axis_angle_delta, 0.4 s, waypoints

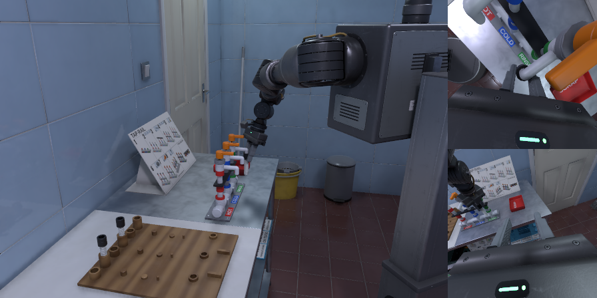R 605 -215 293, 66 67 -35, 71 -70 0, 48. L 616 185 156, -2 36 -93, 100 8 0, 25. Camera -646 788 682, 88 -35 -33, -37 -93 -1

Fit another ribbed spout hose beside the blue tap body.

right position: 0.0 0.0 0.1
left position: 0.0 0.0 0.0; rotation: 0.14 0.14 -0.98 0.3; gripper: 5.6
